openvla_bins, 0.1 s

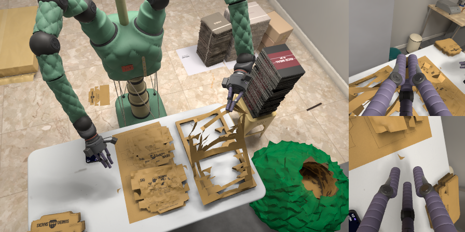R -322 237 1103, 38 85 37, 45 19 -87, 23. L 223 -30 921, -37 89 -27, -74 -46 -50, 5. Camera 1989, 4 -48 -87

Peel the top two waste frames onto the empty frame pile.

128 128 128 128 128 128 58 124 123 144 130 128 129 0
